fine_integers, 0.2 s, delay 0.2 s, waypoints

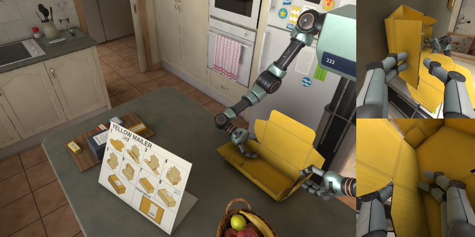R 458 -103 35, -19 94 -27, 81 -1 -59, 33, tips 0 -32 145, 12 23 146, -12 14 145. L 507 155 137, 3 -83 -56, 2 -56 83, 30, tips 0 24 145, 12 -23 147, -12 -23 147. Base. Camera 1219 407 942, -41 -66 -63, -83 56 -4
45774,-10267,3547,-15994,-9850,-4971,3276,0,-3156,14539,1152,2254,14591,-1151,1405,14498,50674,15481,13678,21659,404,237,2958,0,2362,14541,1151,-2300,14693,-1151,-2313,14665,0,0,0

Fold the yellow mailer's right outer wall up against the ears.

44910,-10454,2269,-15925,-9115,-4539,3390,0,-2902,14475,1152,2146,14590,-1151,2342,14653,50946,15180,13482,21658,412,219,2933,0,2383,14546,1151,-2340,14643,-1152,-2279,14634,-36,38,-2
